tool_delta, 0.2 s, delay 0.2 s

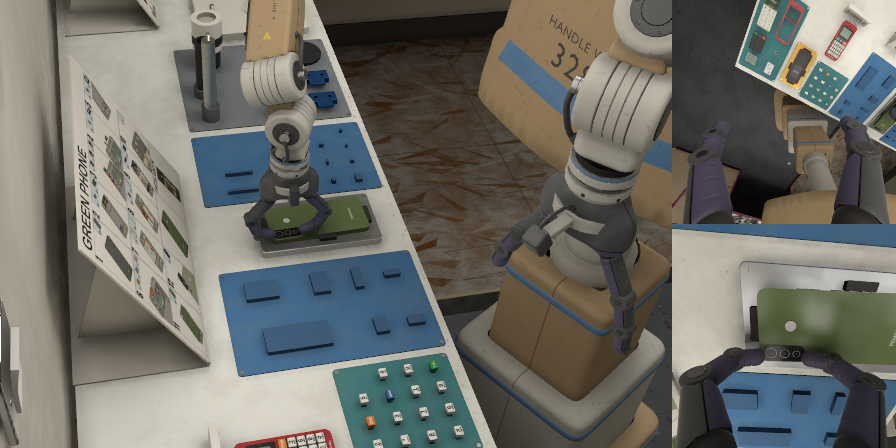R -14 1079 1090, 0 100 0, 97 0 26, 38, tips 0 -28 128, 0 26 128. L 260 679 619, 0 100 0, -69 0 72, 126, tips 0 75 146, 0 -74 147. Base. Camera 1096, 4 69 72, 100 -6 0

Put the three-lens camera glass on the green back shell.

R501501504499500500498t500500500i500500500 L501501500500500500500 B500500500
